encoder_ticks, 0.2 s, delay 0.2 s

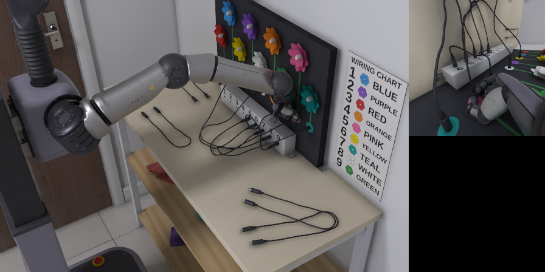R joints 114 3 -22 50 -125 52 34, 688 -239 121, 57 -31 -77, 0 93 -37, 2, tips 16 28 90, 16 48 92, 6 38 53, -8 36 47. Torso joints 724. Base. Camera -105 -1169 1013, 36 70 -62, 86 -50 -6
3345,2082,1795,2613,631,2644,2433,2,16,28,90,16,48,92,6,38,53,-8,36,47,724,0,0,2048

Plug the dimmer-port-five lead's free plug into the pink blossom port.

3356,2077,1797,2633,636,2632,2424,0,16,47,79,20,29,78,6,37,53,-8,35,47,725,0,0,2048
